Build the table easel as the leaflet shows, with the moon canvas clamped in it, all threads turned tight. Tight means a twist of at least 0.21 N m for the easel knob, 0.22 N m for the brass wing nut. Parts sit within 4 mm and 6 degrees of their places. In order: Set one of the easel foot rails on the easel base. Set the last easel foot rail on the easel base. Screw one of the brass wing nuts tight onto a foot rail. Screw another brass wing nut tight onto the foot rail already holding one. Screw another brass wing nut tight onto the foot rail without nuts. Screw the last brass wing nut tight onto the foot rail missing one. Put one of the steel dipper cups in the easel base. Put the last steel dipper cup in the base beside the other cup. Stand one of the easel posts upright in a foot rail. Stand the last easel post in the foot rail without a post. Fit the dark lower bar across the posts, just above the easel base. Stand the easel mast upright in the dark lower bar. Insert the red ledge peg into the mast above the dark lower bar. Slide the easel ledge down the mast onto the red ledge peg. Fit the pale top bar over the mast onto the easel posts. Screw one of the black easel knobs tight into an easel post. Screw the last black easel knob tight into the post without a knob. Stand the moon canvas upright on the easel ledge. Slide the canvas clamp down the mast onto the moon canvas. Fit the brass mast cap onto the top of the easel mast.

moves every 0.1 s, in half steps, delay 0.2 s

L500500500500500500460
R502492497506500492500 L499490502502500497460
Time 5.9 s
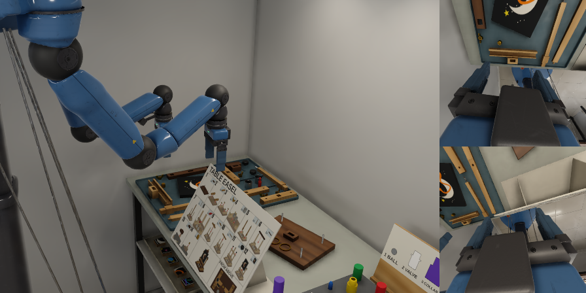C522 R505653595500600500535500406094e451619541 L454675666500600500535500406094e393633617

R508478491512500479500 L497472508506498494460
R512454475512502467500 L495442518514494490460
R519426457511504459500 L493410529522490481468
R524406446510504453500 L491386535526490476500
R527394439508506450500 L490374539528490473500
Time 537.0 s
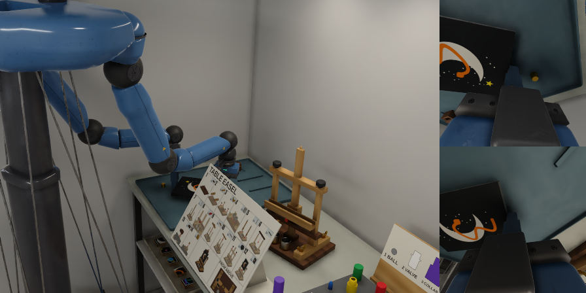C522 R517717662500600502597501476000e460655604 L464718675501600501403501524000e388650650

R474506439499532504500 L518500491497534497500
R478506453499526504500 L516502490499528497500
R482508471499518504500 L513504492499520497500
R488514485501510503500 L512508496
R491518495501504503500 L510514495499504497500
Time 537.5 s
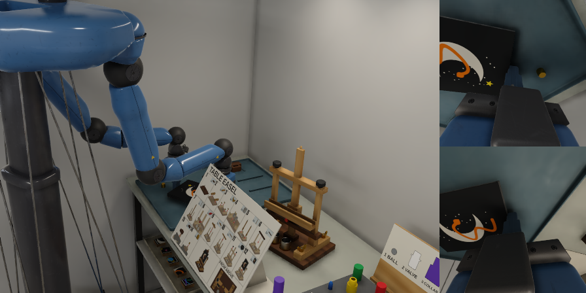C522 R512719644500600501585501447000e451659593 L466720673500600499416500554000e390648650

R493512502
L508500494
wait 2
R497502501 L503500497
R501502498499500502500 L500500500
R503502497 L497500503
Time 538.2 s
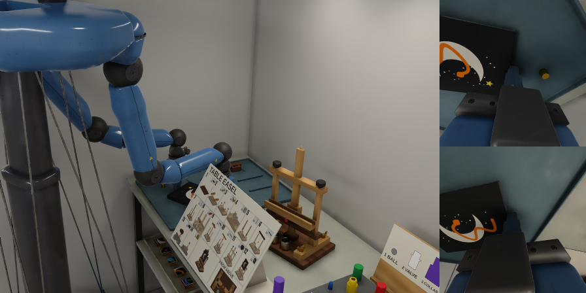C522 R511721643500600501583501444000e450660591 L466722673500600499417500556000e391647650

R506500496 L494500504500500500500
R510498495499500497500 L490500505501500503500
R511498493 L489500507
hold
hold
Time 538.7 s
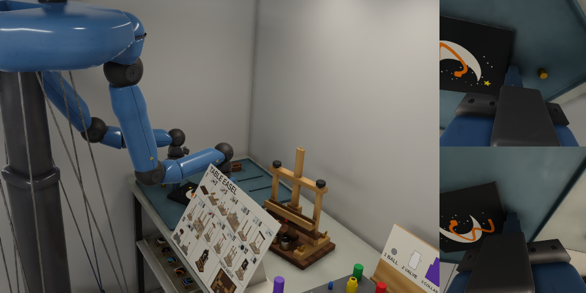C522 R512722642500600500583500444000e451660591 L465722674500600499417500556000e390648650

hold
L500488500
L498476499
L499472496501492498500
L503472492497482495500
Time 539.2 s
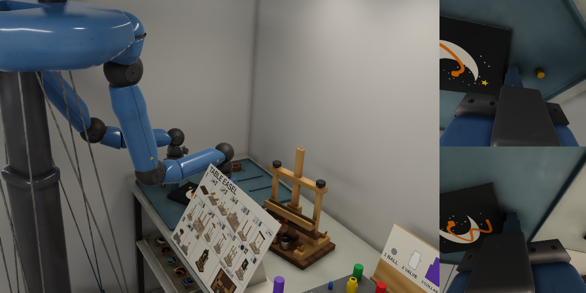C522 R513722641500600500583500444000e451660591 L464722675500600499417500557000e389648651

L506480483493460489500
L508492475490438484500
L511498468485422480500
R500498500 L512496464478412478500
R500490500 L513494462473410479500
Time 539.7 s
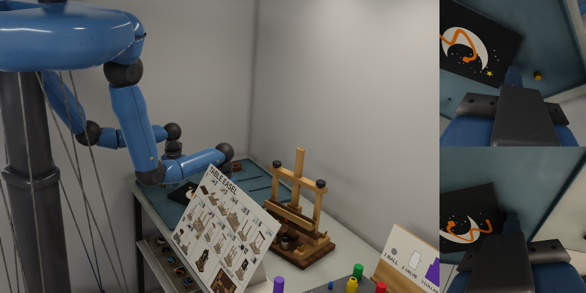C522 R513722641500600500583500444000e451660591 L465715671508600496405509530000e384651649

R500480500500498500500 L513494462468410481500
R499472502498494499500 L513494462461412483500
R498470506497484497500 L512494464457412484500
R496480513494464494500 L512492464454414485500
R493492521490444491500 L513492462449418487500
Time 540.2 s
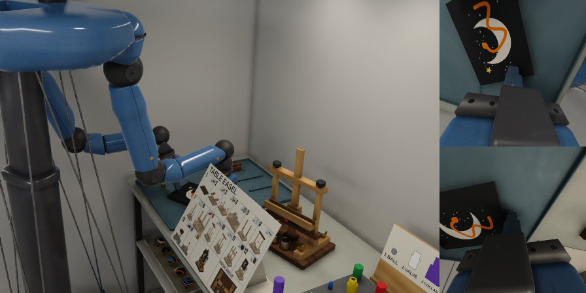C522 R513718641500600499584499445000e451660591 L469714661534593487419522445000e373657645

R492494529485426489500 L513492462445420488500
R491494535481416487500 L512492464440422491500
R490494537476412490500 L510492463435426491500
R491494535473410493500 L512492464433430493500
R492494535470410494500 L510492463429434493500
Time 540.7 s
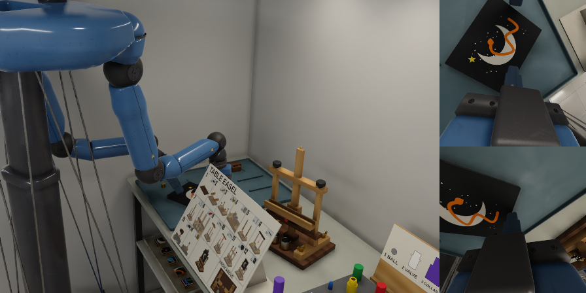C522 R511714648512599491599488500000e450659594 L472712650557580480486486402000e362660641

R492494535468412496500 L510490463426436494500
R491494535463414498500 L509490465427444497500
R490494537460416499500 L508494469434454497500
R490494537457416503500 L505500478448466498500
R490492537454418506500 L502508486466480499500
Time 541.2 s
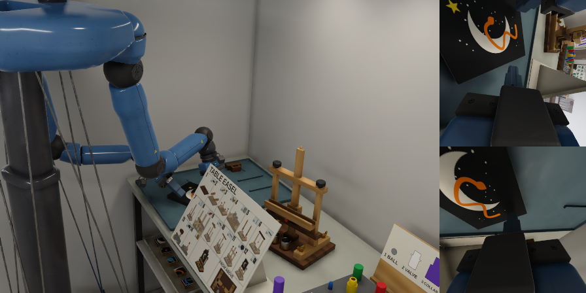C522 R509713658530593479563497577000e450658602 L475709640576560474536428441000e354661638

R491492535451420507500 L502514494485492499500
R491492535449422508500 L501516498496498499500
R490492537446424512500
R490492537443428513500
R491492533446436512500 L500500500
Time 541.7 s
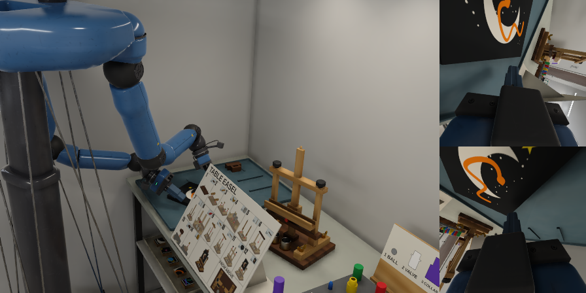C522 R506711668546583469491539591000e449654613 L476712637581551472544415470000e353661638

R491494528452444511500
R493502521465460511500
R496510511479476508500
R498514506491490503500
R499514502
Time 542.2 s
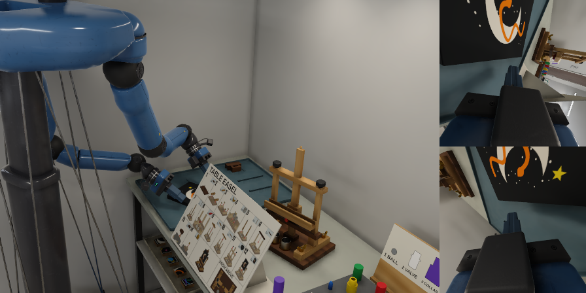C522 R504710676557572461444569546000e449649624 L476712637581551472543415470000e353661638

R500508500500500500500
hold
hold
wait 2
R500506500 L500504500
R500512500 L498510499
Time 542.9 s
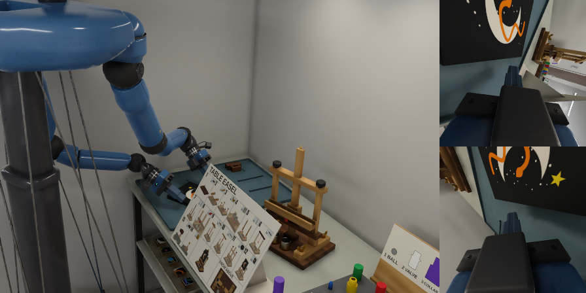C522 R504713677558571460441571540000e449647627 L476712637581551472543415470000e353661638

R498518499 L498520499
R497524501 L498526499
R497526501 L498524499
R498520499 L497520501
R499512497 L499512502
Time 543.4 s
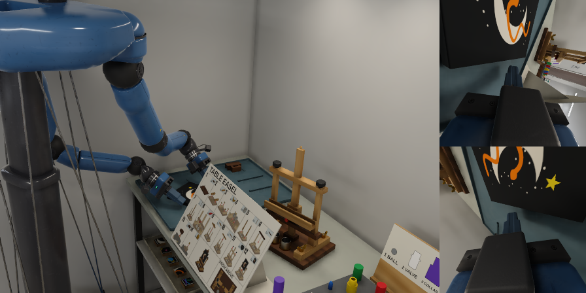C522 R503716677558571460441571540000e449646629 L476715637581551472543415470000e354661638

R499504497 L503504503
R496500494 L504500506
R492500491497498501500 L506500508
R492500491 L505500510503500499500
R495500490497500501500 L505500510
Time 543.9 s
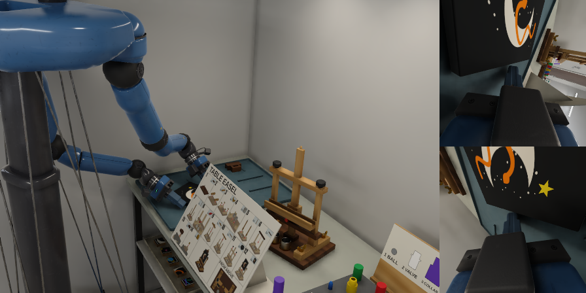C522 R503720677558571460441571540000e449646629 L476719638581551472543415470000e355661638

R495500490 L506500508
L508496509
R493502489
hold
L508496509503496497500
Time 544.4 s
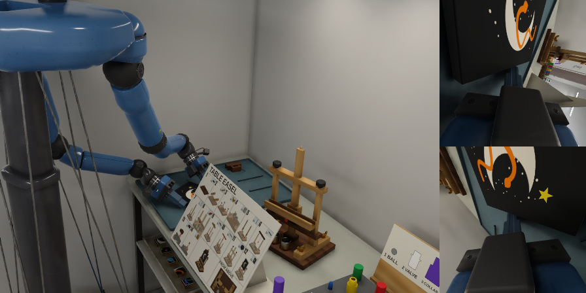C522 R502720675559571461441571539000e449647627 L477720639581552472543415469000e357661639

hold
R496504488
hold
R496502488 L507494511
R496492488 L507484511
R496482488497504503500 L507474511
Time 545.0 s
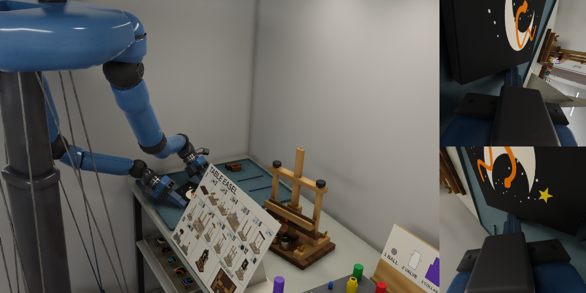C522 R502720675559571461441571539000e448647627 L477720639581552472543415469000e357661639

R497476489498506506500 L506468513504500501500
R503474492500510506500 L505468516505506504500
R508476494504518512500 L505466523508512507500
R515476494508524515500 L505468529513518511500
R518474496511526518500 L505468535516522514500
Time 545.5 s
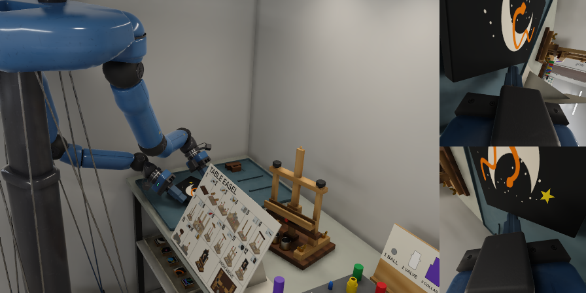C522 R503714675555574460440568543000e449648625 L477714640578555469544417465000e356661639

R518474497513528519500 L504466539518524515500
R516474495515530520500 L504464539519524513500
R515472494515530518500 L504464539522524511500
R515472494515528518500 L506464540522524511500
R512472496516528516500 L506466540522524511500
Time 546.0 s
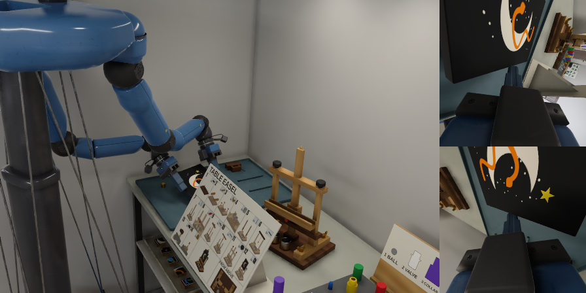C522 R508707676535585461443553563000e456646627 L476707648562568462545429446000e364659643

R512472496518528516500 L508466540522526509500
R510472495518528515500 L509466543523526508500
R508472494518528515500 L510464541523524508500
R508472496519528513500 L510464541523526506500
R506472496520528511500 L511464542524526504500
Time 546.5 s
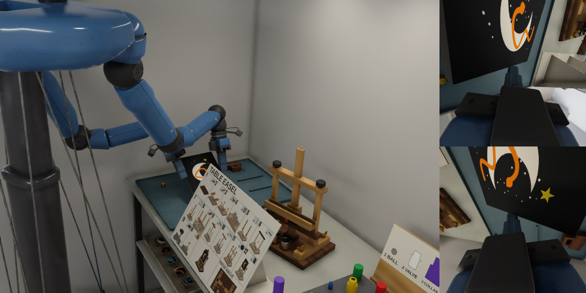C522 R514698677514595473458531586000e463645625 L475698658542583463534448422000e376655649

R505472497522528511500 L512466540527526502500
R503472497522528511500 L514466540525526500500
R503472497522528509500 L514466540525526500500
R501474496523526508500 L516464541525526500500
R501472498521526507500 L517464537526526498500
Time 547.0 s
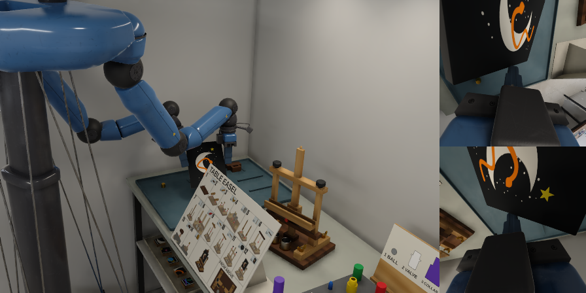C522 R518691676503599490478511597000e468646620 L476691667529591472517466407000e386650653

R499470497522526505500 L517464537525528496500
R495468496524526504500 L516462535525528496500
R494464494524526504500 L517458533525526494500
R494460492522526503500 L518454529523528493500
R492458491523526501500 L518452527522528490500
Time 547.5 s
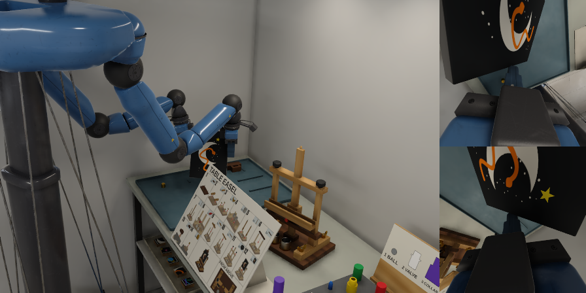C522 R521682676502599512503488599000e468649613 L477683678522597487493488401000e393645656

R492458493523526499500 L519454525522528490500
R491458495522526497500 L520454523523528489500
R489458494523526495500 L522454524523530489500
R487458494523526495500 L522452524523530489500
R489456496523524495500 L524452523521528486500
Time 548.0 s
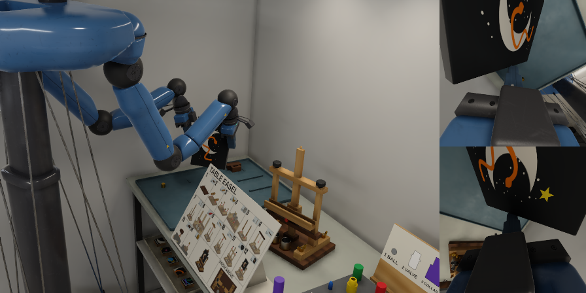C522 R522670673513594532529465589000e464653606 L480670687526597503466512407000e396643657

R488456498521524492500 L524454523520528484500
R488456498522524490500 L525454521518530483500
R485456499522524490500 L525454521518530483500
R485456499520524490500 L525454519518530483500
R487458502518522489500 L525456514516528484500
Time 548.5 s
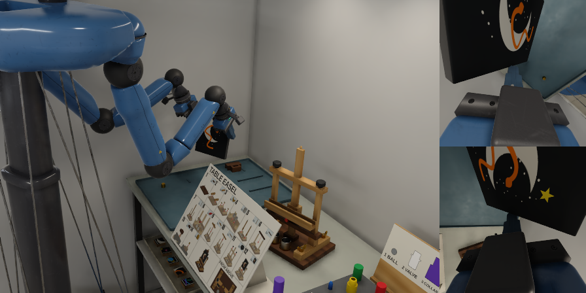C522 R521658670532584544545445570000e457657600 L484658695538592514446534423000e397641658

R489462503516520489500 L525460513512526483500
R489474503513514492500 L521470507509520486500
R490482505508508496500 L515482501505512491500
R492490506504502499500 L510492495502508494500
hold
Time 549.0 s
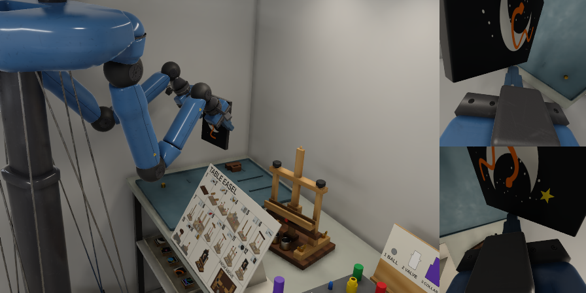C522 R519649669550573546551432553000e451659597 L489649700550585517437549440000e397641661

hold
hold
R493498508 B499499500
B497496500
B494492500
B491488500
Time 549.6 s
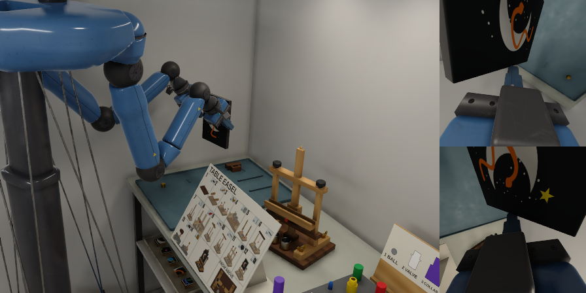C522 R519648669551573546551432552000e451659596 L489649700551584517436550442000e397641661

B488484500
B485481500
B482477500
B479474500
B477471500
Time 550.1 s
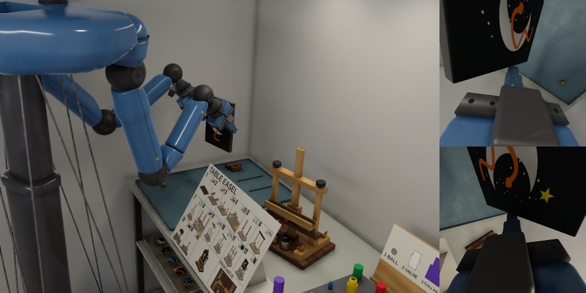C522 R523648659551573546551432552000e454659588 L493649691551584517436550442000e400641653

B475469500
B474466499
B472464499
B471462500
B470461500
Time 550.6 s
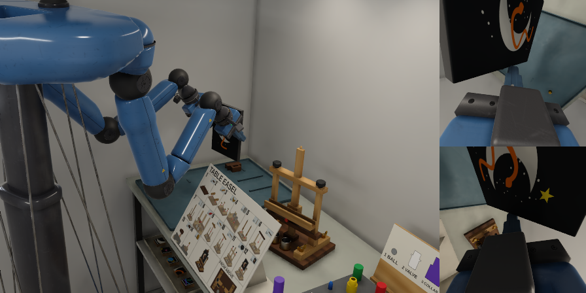C522 R530648638551573546551432552000e461659568 L500649670552584517436551442000e407641633

B469460500
B468460500
B468459500
B469460499
B469461500
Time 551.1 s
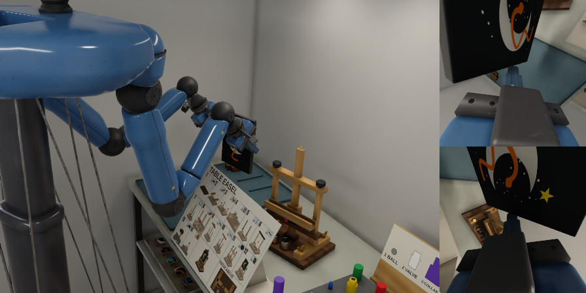C522 R540648612551573546551432552000e471659542 L510649644551584517436551442000e417641607

B470462500
B471463500
B473465500
B475467500
B477470499
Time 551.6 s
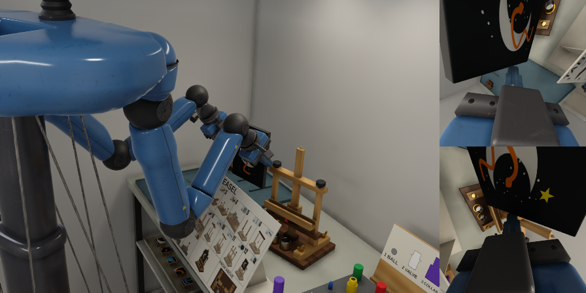C522 R550648586551573546551432552000e480659516 L519649618551584517436551442000e426641581

B479473499
B481476500
B484479500
B487483500
B489487500
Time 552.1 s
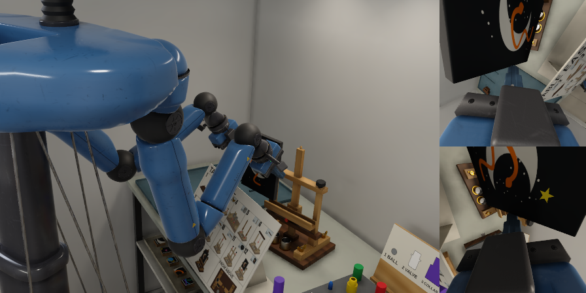C522 R557648568551573546552432552000e487659497 L526649599551584517436551442000e434641562

B492490500
B496494500
hold
hold
hold
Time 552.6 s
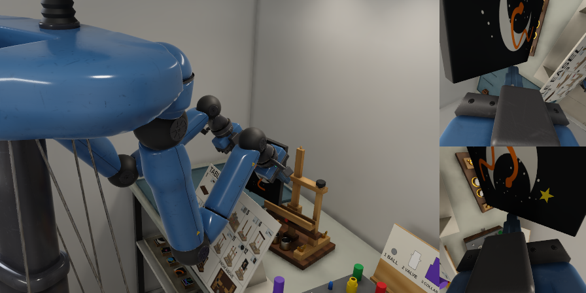C522 R559648561551573546552431551000e490659489 L529649592552584517436551442000e437641554

hold
hold
hold
hold
hold
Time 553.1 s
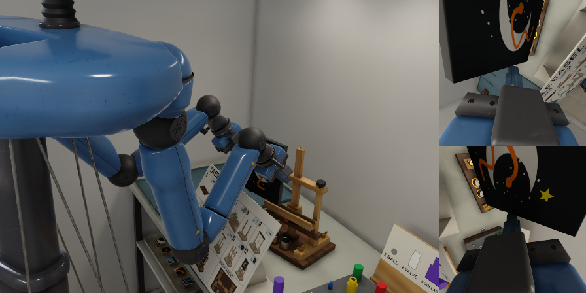C522 R559648561551573546552432552000e490659489 L529649593552584517436551442000e437641554

hold
R501504509504498499500 L515502492499504496500
R514510509508498496500 L528508492502504492500
R534520511511496491500 L546518494508502490500
R553528513516496489500 L564528496513502485500
